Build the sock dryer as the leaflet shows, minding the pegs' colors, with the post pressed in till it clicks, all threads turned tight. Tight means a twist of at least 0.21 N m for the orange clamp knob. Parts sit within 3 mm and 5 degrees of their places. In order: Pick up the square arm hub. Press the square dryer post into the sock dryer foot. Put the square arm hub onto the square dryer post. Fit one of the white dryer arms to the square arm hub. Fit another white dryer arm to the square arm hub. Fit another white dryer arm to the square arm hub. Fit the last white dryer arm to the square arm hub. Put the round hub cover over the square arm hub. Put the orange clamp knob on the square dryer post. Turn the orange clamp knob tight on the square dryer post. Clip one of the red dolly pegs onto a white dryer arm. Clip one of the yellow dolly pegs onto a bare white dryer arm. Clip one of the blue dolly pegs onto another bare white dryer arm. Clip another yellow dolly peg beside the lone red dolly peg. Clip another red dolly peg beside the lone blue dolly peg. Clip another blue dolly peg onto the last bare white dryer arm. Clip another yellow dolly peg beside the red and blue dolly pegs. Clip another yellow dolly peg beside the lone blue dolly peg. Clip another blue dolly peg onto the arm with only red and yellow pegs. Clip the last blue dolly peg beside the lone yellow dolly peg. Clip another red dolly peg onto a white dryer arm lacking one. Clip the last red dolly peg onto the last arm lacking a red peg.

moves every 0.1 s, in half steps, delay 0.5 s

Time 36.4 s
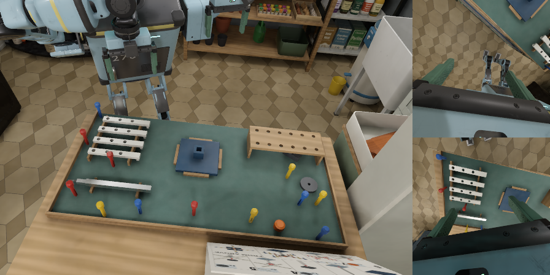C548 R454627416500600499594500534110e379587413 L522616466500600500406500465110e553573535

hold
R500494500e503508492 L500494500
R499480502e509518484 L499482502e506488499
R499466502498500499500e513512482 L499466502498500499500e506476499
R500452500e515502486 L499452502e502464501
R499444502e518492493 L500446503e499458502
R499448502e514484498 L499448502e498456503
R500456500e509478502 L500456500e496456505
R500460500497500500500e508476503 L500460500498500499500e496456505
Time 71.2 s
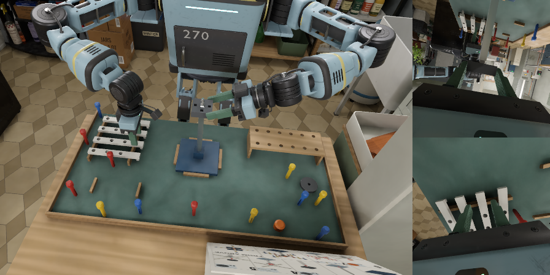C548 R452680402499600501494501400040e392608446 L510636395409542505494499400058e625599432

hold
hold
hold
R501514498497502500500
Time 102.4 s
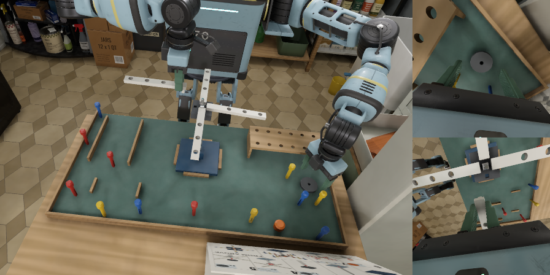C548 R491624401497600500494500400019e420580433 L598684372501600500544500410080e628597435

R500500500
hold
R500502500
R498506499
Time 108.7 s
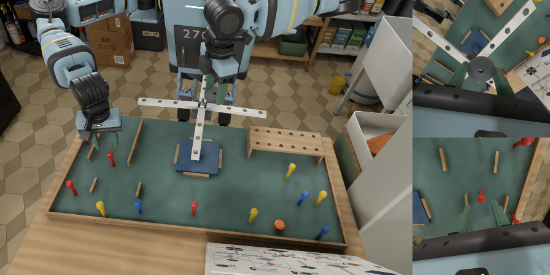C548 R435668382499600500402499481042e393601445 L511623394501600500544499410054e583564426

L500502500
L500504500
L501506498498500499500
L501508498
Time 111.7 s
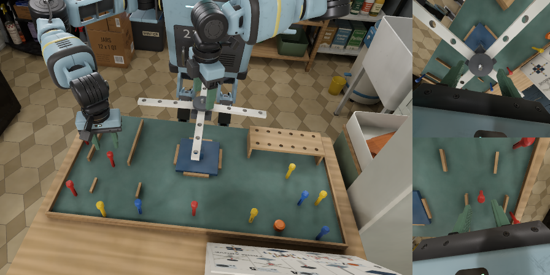C548 R435668382499600500402499481042e393602445 L507625395501600499542499409070e577566424

R500498500 L581518426496570482500
L580554427495570484500
L575576431494564485500
L568586436492560487500
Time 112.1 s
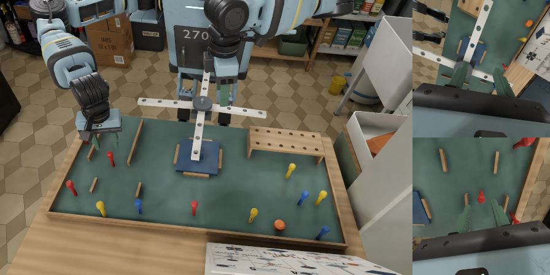C548 R435668382499600500402499481042e393602445 L520615383509600500506499400053e580565425

L560596440493556490500
L554600445492550491500
L551604448490546493500e541550496
L550606450490546493500e535550496
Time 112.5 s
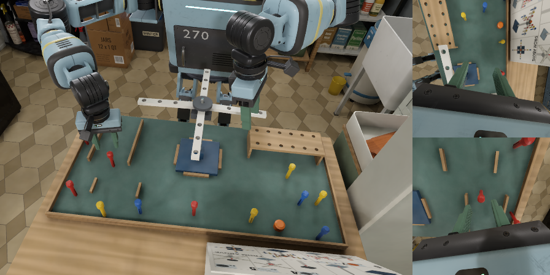C548 R435668382499600500402499481042e393602445 L538621368520597490456500410053e585570423

L549608452491544496500e532552497
L544608455491542496500
L540604457490538497500
L537598460491534498500
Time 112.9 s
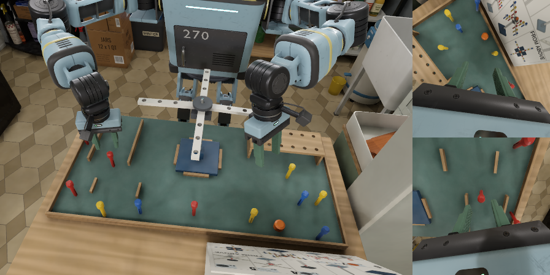C548 R435668382499600500402499481042e393602445 L551643355521595476424500435053e594580421

L528578469494528498500
L518552479494518498500
L508524489497508500500
L502508497
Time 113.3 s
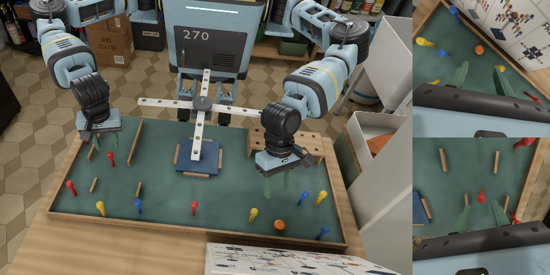C548 R435668382499600500402499481042e393602445 L561666345515592464407501463053e601592420

hold
L499500502
L500500500
L500512493
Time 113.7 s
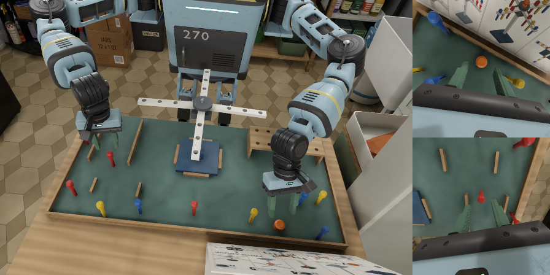C548 R435668382499600500402499481042e393602445 L567681339510590458402501480053e603603420

L501528488
L501532486
L502530484
L501528486
L503526490
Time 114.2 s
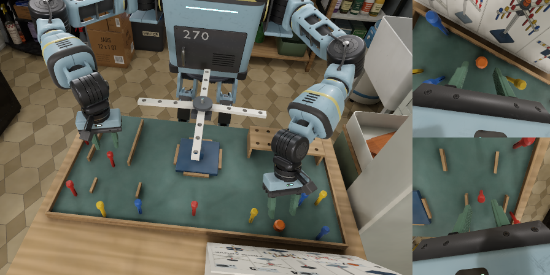C548 R435668382499600500402499481042e393602445 L567681339509590458402501481053e603603420

L500516493
L500508497500502500466
L501502498
hold
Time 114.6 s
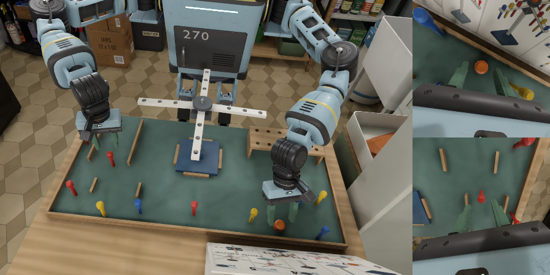C548 R435668382499600500402499481042e393602445 L567688335509591458402501481053e600608419

hold
L500496500
L494480505
L486456512
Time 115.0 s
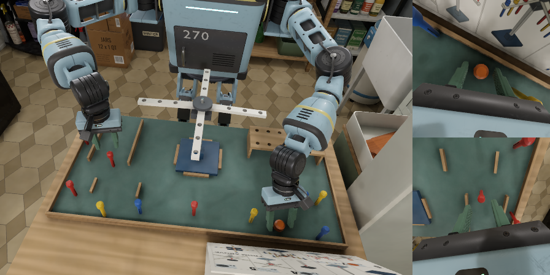C548 R435668382499600500402499481042e393602445 L567692334509591459402501481048e597611418

L476430522498504499500
L468412533500506500500
L464398538500506500500e522430511
L461396538502506501500e515428514
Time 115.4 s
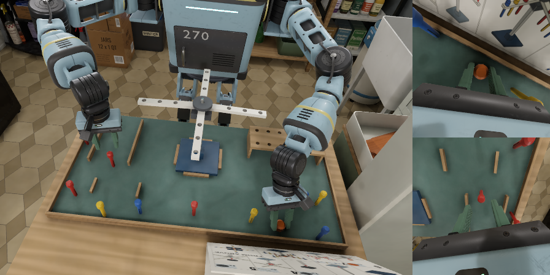C548 R435668382499600500402499481042e393602445 L567691334509591459402501481030e598611418

L460394537502506501500e510434513
L460396540502506501500
L460396540500506500500
L457394540500508500500
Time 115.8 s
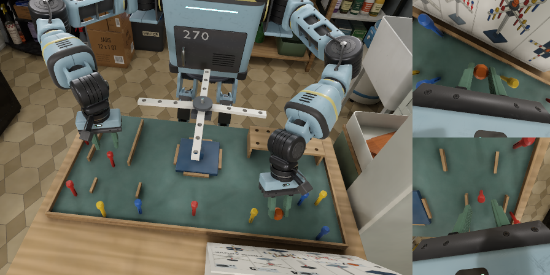C548 R435668382499600500402499481042e393602445 L562677338508590457401501484030e602602420

L454400545501508498500
L448406549501508498500
L441414555500510500500
L435424563500510500500e480450513
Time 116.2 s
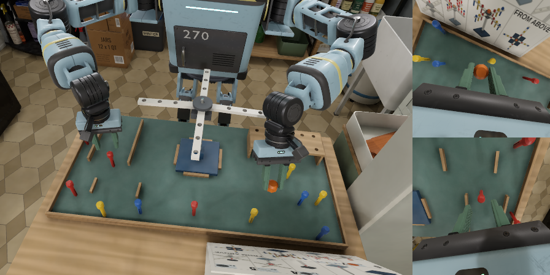C548 R435668382499600500402499481042e393602445 L554655347505590458401500488030e605588423

L429440571500512500500e472454511
L422456577500514500500e468460509
L417482580503514500500
L414492581502514501500
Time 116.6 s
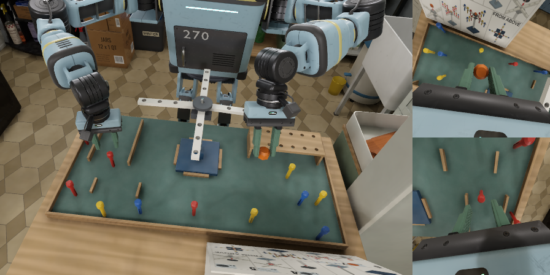C548 R435668382499600500402499481042e393602445 L544633357504590457400501494030e604576426

L419510577500512500500
L429522571500512500500
L444524555502510501500
L464518535502506501500
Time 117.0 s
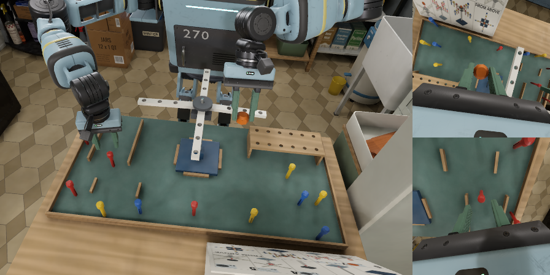C548 R435668382499600500402499481042e393602445 L528619372500590457400501503030e599567428

L481510518
hold
hold
hold
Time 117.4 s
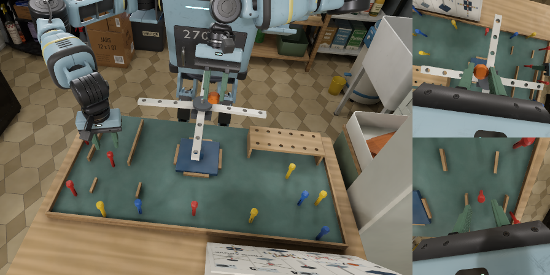C548 R435668382499600500402499481042e393602445 L511621389496590457401501512030e589563427

hold
hold
L501502498
L501506498
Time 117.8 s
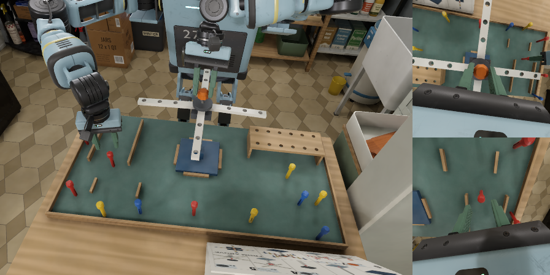C548 R435668382499600500402499481042e393602445 L506623394494590458401500515030e585564426

L500508500
L500510500
L500512500
L500512500
L500512500
L500510500e500494503
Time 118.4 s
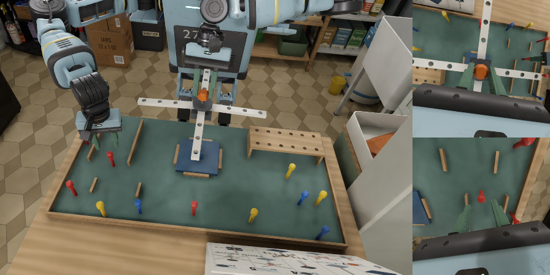C548 R435668382499600500402499481042e393602445 L506624393494590458401500515030e585564426

Le496496502
hold
hold
hold
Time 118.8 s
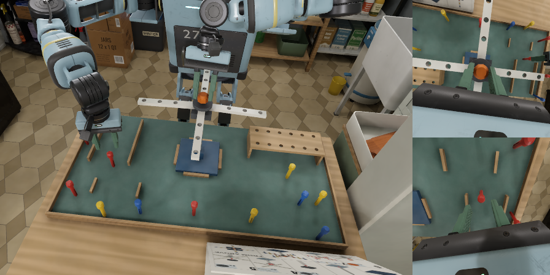C548 R435668382499600500402499481042e393602445 L506626393494590458401500515030e585565426

L501504498500500500520
hold
hold
L500498500
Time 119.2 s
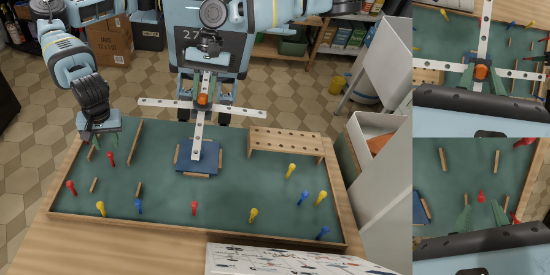C548 R435668382499600500402499481042e393602445 L506627394494590458401500515030e585565426

L499498502500498500500
L500498503503488500500
L502500501506474499500
L502500501508458499500
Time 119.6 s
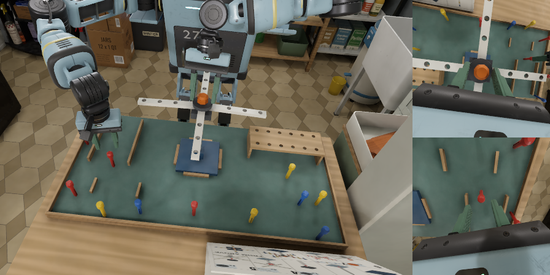C548 R435668382499600500402499481042e393602445 L506628393494590458401500515050e585565426

L502498501510446500500
L500498503510438503500
L502500504512436504500
L502500504514434505500e470500500
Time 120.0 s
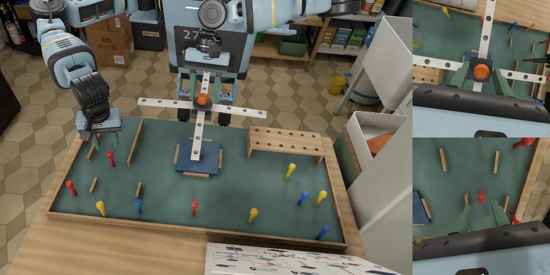C548 R435668382499600500402499481042e393602445 L506627394497591459400500508050e584565426

L500500503512434507500
L499498502510440507500
L500500503508442509500
L502500501507444508500
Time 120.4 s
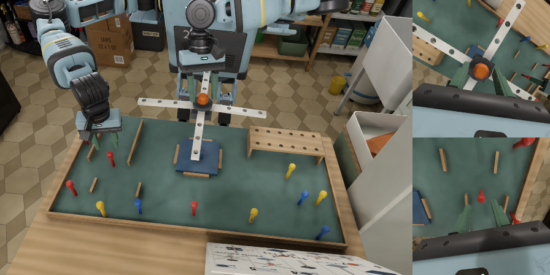C548 R435668382499600500402499481042e393602445 L506627394511594467405500468050e576564426

L500500500507446508500e494500501
L499500502504442511500
L499500502503438512500
L500502500503436512500
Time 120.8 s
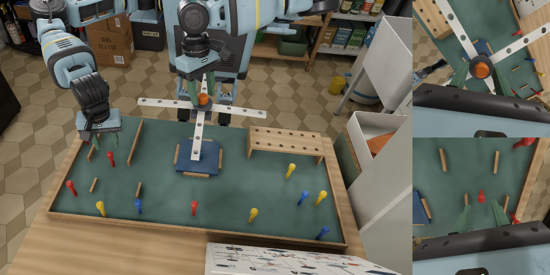C548 R435668382499600500402499481042e393602445 L506627395518597483431500427050e571564425

L498502499502436511500
L498500499500440510500
L500500500498444509500e509490504
L502500501498442509500
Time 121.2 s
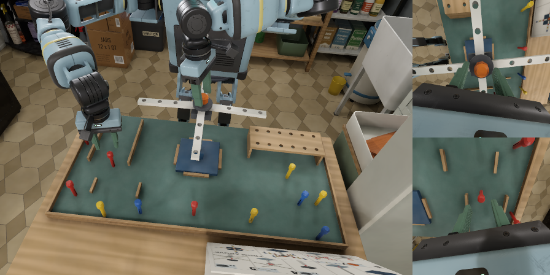C548 R435668382499600500402499481042e393601445 L506627395515599494468499405050e570565425

L500502500497438508500
L500502500498436506500
L500502500498432503500
L498500499498432503500e498478513
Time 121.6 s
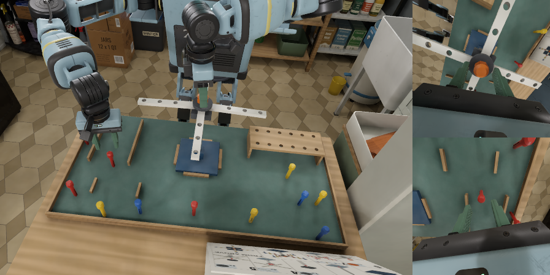C548 R435668382499600500402499481042e393602445 L506627395508600500515499401050e572565425

L498500499498434503500
L500500500499434502500
L502502501500434500500
L500502500500436500500
